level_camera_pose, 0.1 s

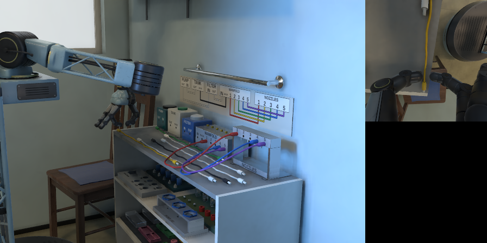R -279 446 1987, -1 100 -2, -86 -2 -52, 14, tips 0 -20 158, 30 125 157, 0 18 160, -30 122 159. Camera 491, 0 21 98, 100 0 0
R430612747499600498414498448014t500500500i500500500m500500500r500500500

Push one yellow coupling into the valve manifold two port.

R430614747499600499414498449014r500503497
